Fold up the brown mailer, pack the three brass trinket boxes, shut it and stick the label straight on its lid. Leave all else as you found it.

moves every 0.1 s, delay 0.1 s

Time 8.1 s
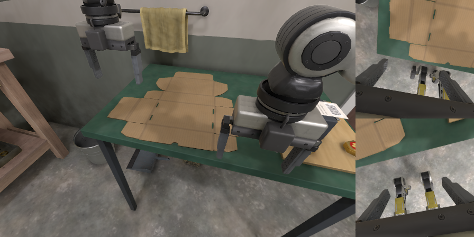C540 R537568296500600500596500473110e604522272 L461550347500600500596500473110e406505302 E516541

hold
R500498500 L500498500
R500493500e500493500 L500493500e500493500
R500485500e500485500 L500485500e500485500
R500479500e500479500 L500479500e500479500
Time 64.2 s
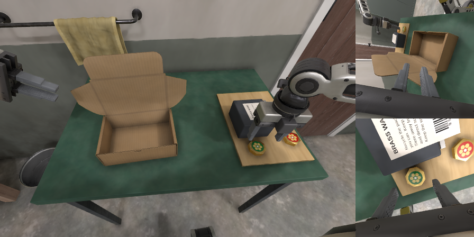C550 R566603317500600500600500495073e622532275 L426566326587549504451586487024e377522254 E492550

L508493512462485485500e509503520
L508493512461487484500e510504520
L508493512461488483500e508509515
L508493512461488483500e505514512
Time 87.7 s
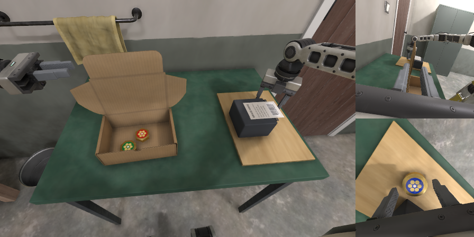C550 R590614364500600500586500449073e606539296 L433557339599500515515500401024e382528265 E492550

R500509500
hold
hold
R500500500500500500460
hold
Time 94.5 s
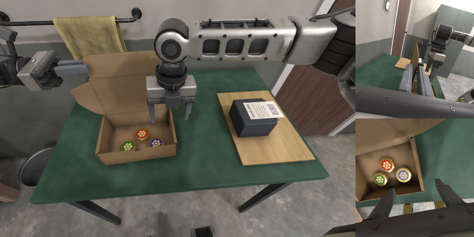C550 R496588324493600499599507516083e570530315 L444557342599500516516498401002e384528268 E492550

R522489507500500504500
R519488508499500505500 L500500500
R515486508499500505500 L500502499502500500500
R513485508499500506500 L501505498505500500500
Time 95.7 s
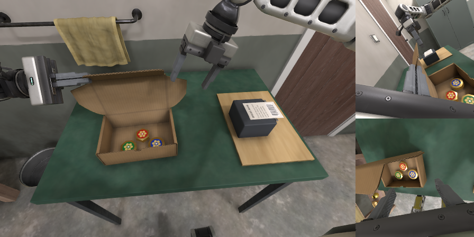C550 R508565337460591494590541514083e592528307 L445562334599499516510578439002e380533261 E492550

R492486518499500510500 L501522495553500508500
R490489521498500509500 L501522498553500509500
R488495523498500509500 L500522502553499509500e503515502
R488500523499500508500 L500521504552499508500e504513503
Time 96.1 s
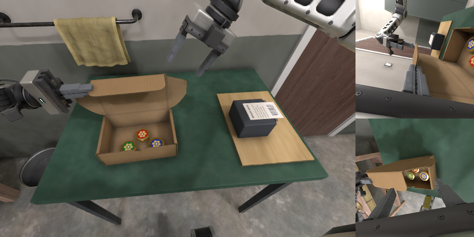C550 R504559345447584491583554513083e590530308 L446569332599499515499599514002e379540258 E492550

R488502523500500507500 L500518506547499508500
R487504521501498507500 L499515508540499507500
R488510513505494505500 L499511507529499505500
R490514505510491502500 L500508504515499502500
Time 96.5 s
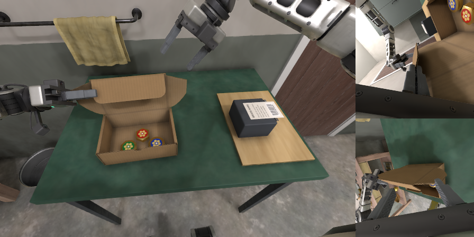C550 R499560354438578490577563515083e584533311 L445573335599500515489570571002e381545260 E492550

R492514499511490500500 L501501499491499499500
R494513497510491499500 L501495496467499495500
R497508497506495499500 L501490496453500493500
L501487497449500492500e496482499
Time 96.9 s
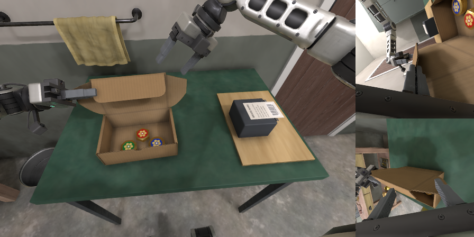C550 R495566354439579493573559535083e582536311 L445572334599500516492584553002e381545260 E492550

R501501500500500500500 L500486498453500493500
L500487499461500494523
L500492499477500496500
L500497500492500499500
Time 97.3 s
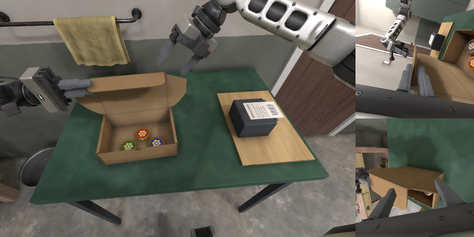C550 R495566353439579494573559536083e583536311 L445566333599499516502600493024e380538259 E492550

L500499500
L498499500
L489498498499500500500
L480493498498500501540
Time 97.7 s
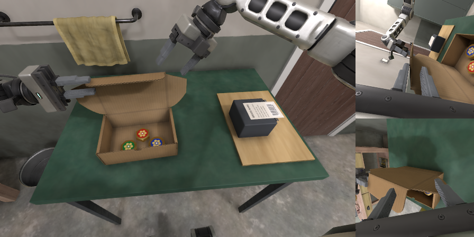C550 R495566354439579494573559535083e583536311 L445565333599500516502599490025e379538259 E492550

L477481502501501510540
L479472508506501520540
L484476517505501526500
R500500500 L488488524502501528500
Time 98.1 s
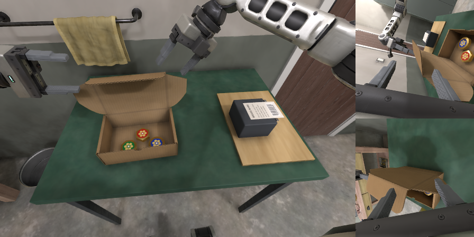C550 R495566354439579494573559535083e583536311 L435557335597519515482598494083e378531256 E492550

L493501526500502529500
L496510521501503530500e517472524
L501518511505505529500
L505522502508507528500
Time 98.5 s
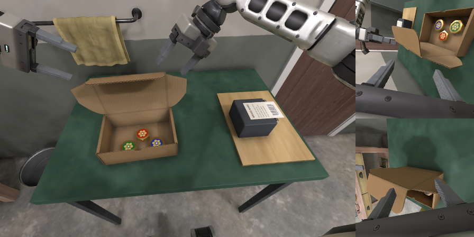C550 R495566354439579494573559535083e583536311 L433558344580558513442581497083e383520265 E492550

L506521498508507523500
L505515498506506517500
L502509499503504509500
hold
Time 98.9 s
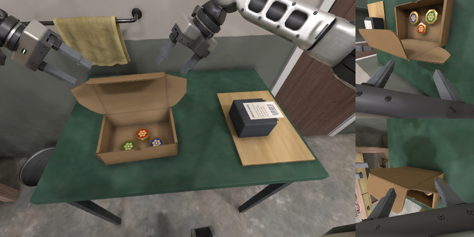C550 R495566354439579494573559535083e582536311 L435566344560579513420559511083e386513267 E492550

hold
hold
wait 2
R500509498e502502499 L502509497500499500500
R500517495e504505498 L504517495
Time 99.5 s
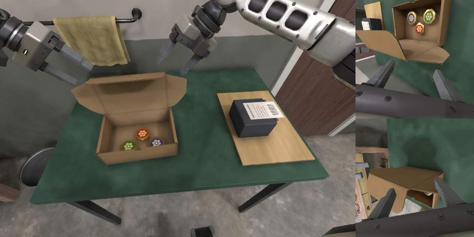C550 R495567354439579494573559536083e583536311 L435567344560579513420559512083e386513267 E492550

R500518496e504505498 L502518496
R500512498499501500500e501506499 L500513498499499500500
R500509498497506499500e502503499 L499509497497494500500
R501507496494512498500 L499507496494488500500
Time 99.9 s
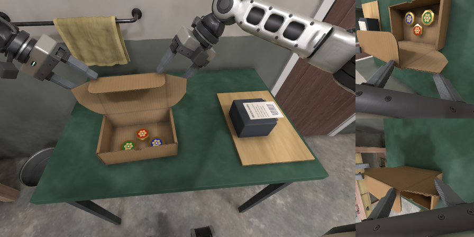C550 R495573352439579494573559534083e584538310 L436573343560579513420559509083e385515267 E492550

R501505494495516499500 L500504494494484499500
R501505494496518500500 L500505494496482499500
R500505494496520501500 L501505494497480499500
R499505493496522501500 L502505493497478497500e490499481
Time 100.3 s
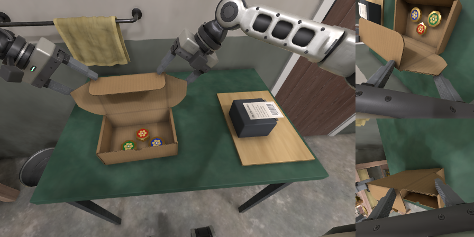C550 R496573350438578503578561512083e588538308 L436573340558578523422561487083e382514262 E492550

R498506492495523504500 L503506493496477494500e490504482
R497507492494524506500 L505506493495476492500e490507482
R495507492492524509500 L506507493495476489500e491509483
R493507492491523513500 L508507494495477485500e491513483
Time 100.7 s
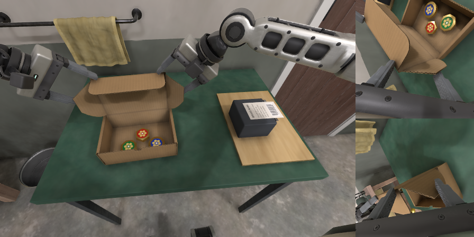C550 R495574347435574520572567482083e594538305 L437574338555574539438568460083e378515254 E492550

R492508493490520516500 L509508495496480482500
R491508494491516518500 L509508497497483480500
R492507495494512518500 L509507497499488480500
R493507495497507518500 L508507497502494482500
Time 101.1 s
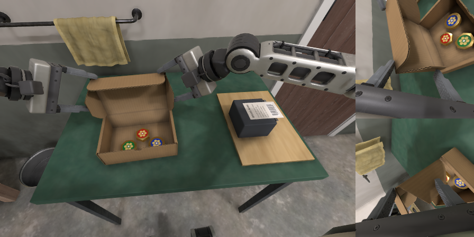C550 R493575344425558532544579458083e600543300 L441575336561558553472579446083e374521247 E492550

R496507491502499514500 L506507493506502488500
R498508488507492509500e510503491 L504508489510507493500
R500508487508489506500e507492496 L503509488510510496500
R500508489507489505500e505494497 L502508490509511497500
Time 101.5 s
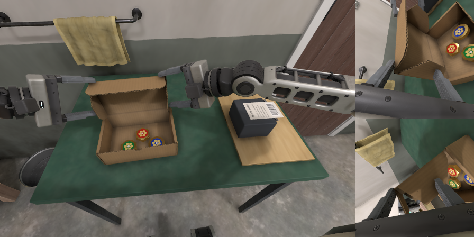C550 R492576340414540532528589465083e604548295 L443576333572540557484589458083e372532241 E492550

R499508491506490505500e504507494 L502508491508510497500
R499508491507489505500e501526489 L502508491508511497500
R500509490508486504500e497539484 L503508490508514498500
R500509490508484505500 L503508490509515498500
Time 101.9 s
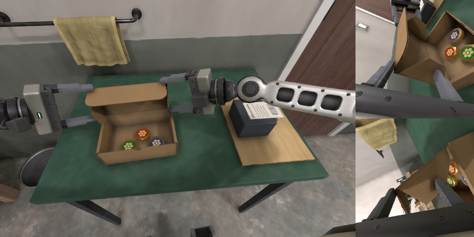C550 R492577336407528521524595480083e606552292 L444577328582528549483595474083e372538238 E492550

R499510489509482505500 L503509489511517498500
R499512487511478505500 L504512487513523498500
R500514485513474504500 L504514485514527500500
R500516485515473502500 L504516485514527503500
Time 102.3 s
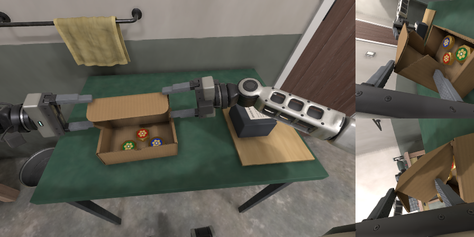C550 R493581331402518496518598502083e602568286 L445581323595518527483598497083e374543243 E492550

R500516486515476498500 L503516487514524506500
R501514490513483495500 L502514490511517508500
R501511493510490493500 L501511493507510510500
R502507496507497491500 L499507496503504511500
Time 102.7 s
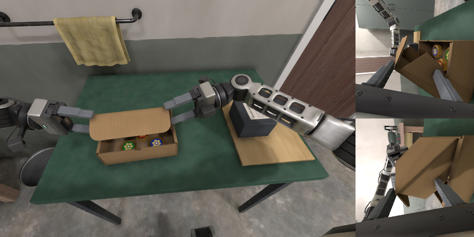C550 R494586326407524471516595527083e595571289 L445586318597523502477595521083e378547251 E492550

R502504498504501490500 L499504498501500510500
L500502499500498506500
R499502500 L501502500500499503500
hold
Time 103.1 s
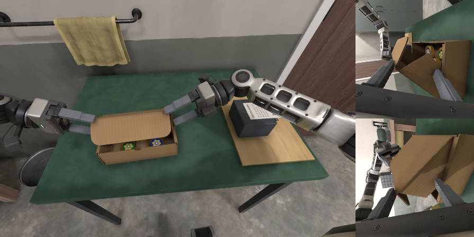C550 R495588325410534472525591532083e597568291 L445588317594534502467592523083e377545250 E492550

L501501501
L500500501498498502500
L499497499494494505500
L496493499490490509500
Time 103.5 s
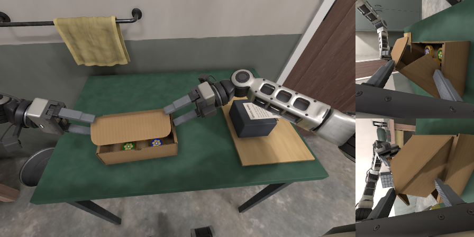C550 R495588325410534472524591532083e597568291 L445588316593536503465591520083e376544250 E492550

L494490497487486514500
L495488498487485519500
L498487500489489523500
L500488504491494527500
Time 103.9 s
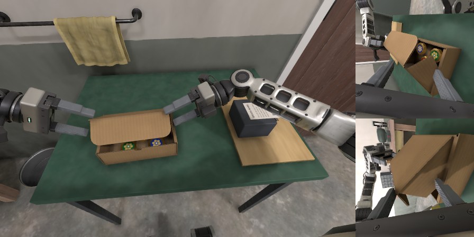C550 R495588325410534472524591532083e597568291 L443583315581557512443582496083e373537244 E492550

Re500500500 L501488506493497530500e506477524
Re501496502 L502488508494499531500e511474533
L503487509494499531500
L509488508492500529500
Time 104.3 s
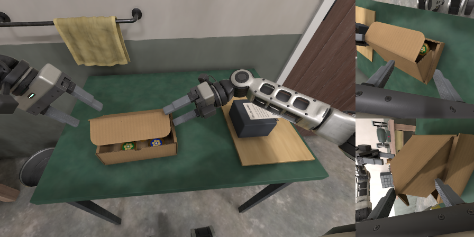C550 R495588325410534472525591532083e597568291 L444578318548587507414549487083e376527252 E492550

L522490509488502523500
L534492510484503517500
L543493510481502514500
L546495508481502511500
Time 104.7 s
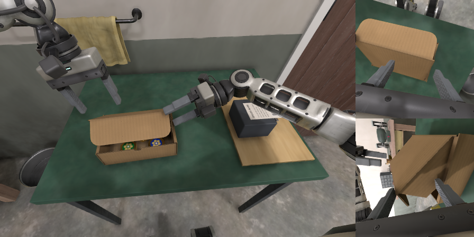C550 R495588325410534472525591532083e597567291 L454573322518598487403515483083e391517275 E492550

L539502506484502508500
L527511503489502506500
L514520500495501503500
L505525498
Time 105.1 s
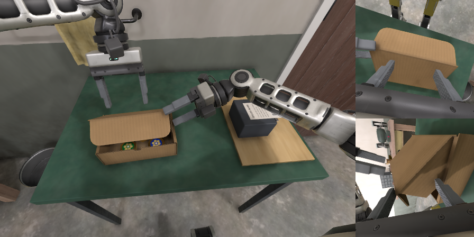C550 R494588325410534472525591532083e597567291 L469575324505594467401500484083e413517292 E492550

L501523498500500499500
R502499500 L501517498
R508493497499501499500 L500509500
R510485491498504498500
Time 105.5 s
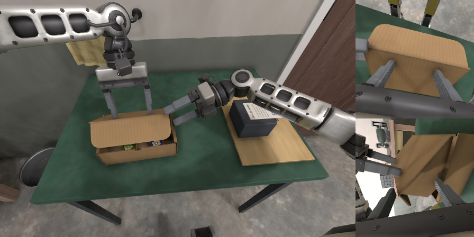C550 R495588324410534472525591532083e597567291 L470583323506594466401500484083e414521293 E492550

R505478483496510496500 L500502500
R498474477493516494500 L500502499
R494473474491519493500 L500502499
R491474474491519493500 L500502499
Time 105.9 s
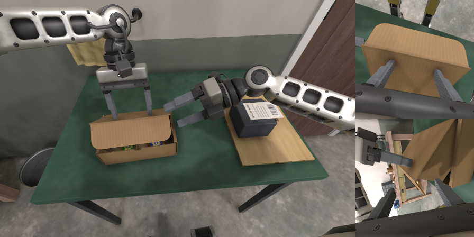C550 R497578317409540486537591520083e606561287 L469584323506594466401500484083e414522293 E492550

R487477475492517494500 L500502499
R482482478493514495500 L500502499
R471489485495509497500 L500502499
R461496490497504499500 L500503499
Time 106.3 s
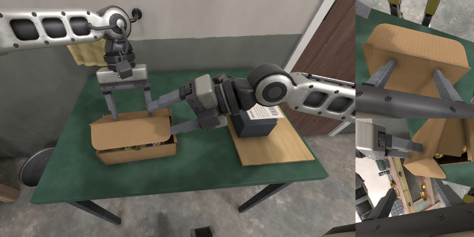C550 R490569307412547502547588501083e610551289 L470584323506594466401500484083e414522293 E492550

R456501492
R456505494 L500502499
R462515496
R472524498e473519506 L500502499
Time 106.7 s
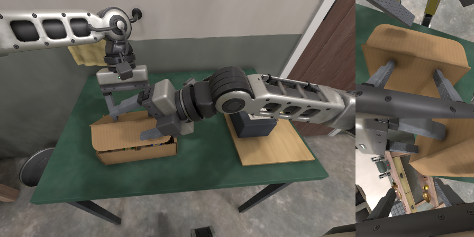C550 R471570303412547503547588499083e593557300 L470585323506594466401500484083e414522293 E492550

R486528502e488514499 L500504498e499498499
R495525507e498509496 L500506496
R499519511e500505497 L500505497
R498515514e500501500 L500504498
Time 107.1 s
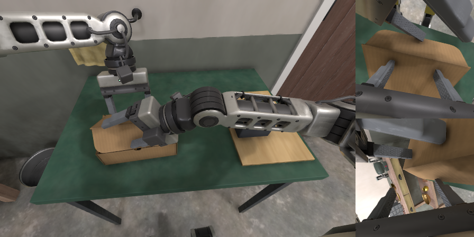C550 R465581305412547503547588498083e585564301 L470586321506594466401500484083e414522293 E492550

R498510515e499498502 L500503499
R499508513e499498502 L500504498
R500510507e500501500 L500507497
R500512501e499504498 L500511495
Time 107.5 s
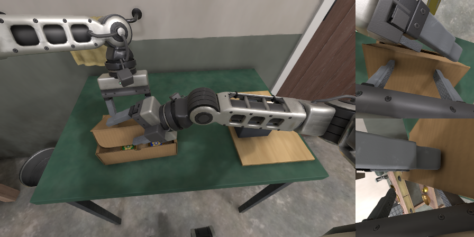C550 R465585310412547502547588498083e585563301 L470587321506594466401500484083e413522293 E492550

R500510497 L501514494
R500507496 L501515494
R501504497 L500510496
hold
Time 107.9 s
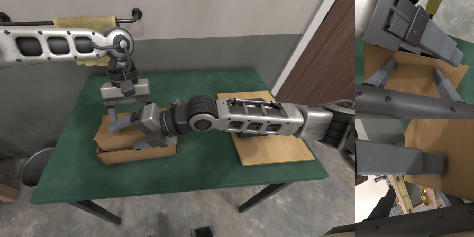C550 R465589308412547503547588498083e585565300 L470593318506594466401500484083e413524293 E492550

R500500501
hold
R501499499
R505497489
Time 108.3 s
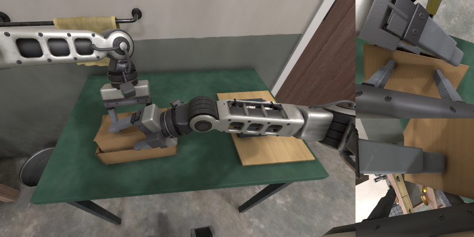C550 R465589308412547503547588498083e585566300 L470593318506594466401500484083e412524292 E492550

R513495481501501500460 L500502500
R526496481501504501460 L499503500501500500500
R539498487501507502460 L499505500503500501500
R548502496500510503474 L499508500507500501500
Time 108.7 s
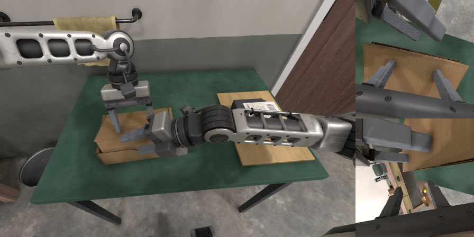C550 R474588301412546507546589497043e592567295 L470593318506594467401500484083e412525292 E492550

R552504503501511503500 L499509499511500501500
R553505505501511502500 L499510499512499502500
R554505506501511502500 L500510499511500502500
R554505507501512503500 L500509499511500501500
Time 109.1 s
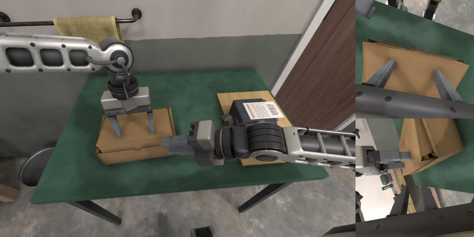C550 R496589302412543522542590491026e612562277 L470597317503598482401500484083e410523291 E492550

R550504506501511503500 L500507499510500501500
R534503503501508502500 L500505499506500501500
R519502502 L500504500503500501500
R512502502500503500500 L500503500
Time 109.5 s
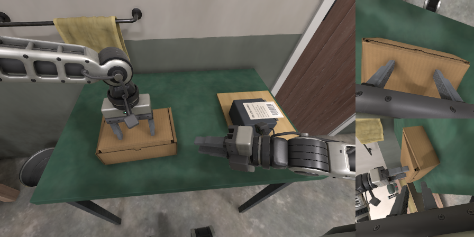C550 R514591304415539534537592487026e625548261 L470600317501600494401500484083e408522290 E492550

R512501502500503500500 L500502500502500500500
R512501501500503501500 L500502500
R512501502500503501500 L500502500502500500500
R511502502 L500503500
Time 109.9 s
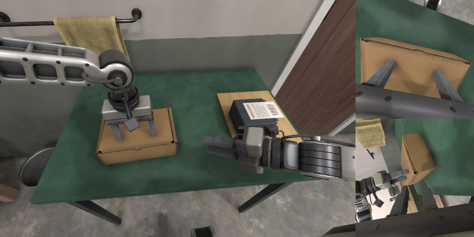C550 R520591305416539538536592486026e627545256 L470600317501600496401500484083e408522290 E492550

R511502502501503500500 L500503500502500500500
R512501502501503500500
R513501501500503501500 L500502500501500500500
R514502502500503501500 L500502500501500500500
